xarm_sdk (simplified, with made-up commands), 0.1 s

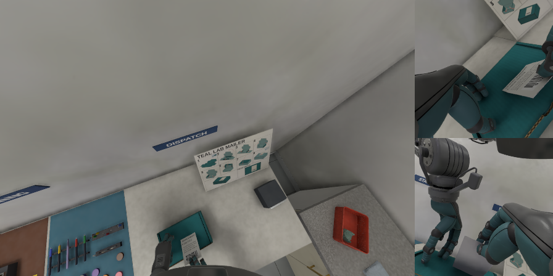R -6 61 149, 64 57 -52, 52 18 83, 0, tips 16 39 122, 22 48 124, 5 48 123, -10 42 56. L 25 171 84, 1 0 -100, -99 -13 -1, 45, tips 15 -17 125, 23 -77 126, 6 -77 125, -10 -40 66. Base. Head 0 66. Camera 219 0 901, 41 0 -91, 0 -100 0
right.set_servo_cartesian([-6.2, 60.8, 148.5, 122.0, -10.4, 125.2])
right.set_gripper_position(0)
right.move_thumb(15.8, 39.0, 121.7)
right.move_index(22.5, 48.3, 124.4)
right.move_middle(5.2, 48.1, 123.0)
right.move_ring(-10.0, 42.1, 56.3)
left.set_servo_cartesian([24.6, 171.4, 83.8, -179.5, -0.3, -82.6])
left.set_gripper_position(394)
left.move_thumb(15.1, -17.0, 124.6)
left.move_index(23.3, -76.5, 125.7)
left.move_middle(6.2, -76.7, 125.2)
left.move_ring(-10.1, -40.5, 65.9)
base.move(0.0, 0.0, 0.0)
head.move(0.0, 65.9)

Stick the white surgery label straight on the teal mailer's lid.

right.set_servo_cartesian([14.8, 70.4, 163.6, 121.9, -10.4, 125.2])
right.move_thumb(18.6, 65.0, 108.6)
right.move_index(18.1, 30.6, 114.9)
right.move_middle(4.8, 35.3, 114.9)
right.move_ring(-9.9, 41.4, 56.8)
left.set_servo_cartesian([23.2, 171.9, 79.2, -180.3, -0.2, -82.8])
left.set_gripper_position(413)
left.move_thumb(14.7, -17.4, 123.8)
left.move_index(22.9, -73.0, 125.4)
left.move_middle(7.4, -83.7, 127.0)
left.move_ring(-10.0, -40.5, 65.5)
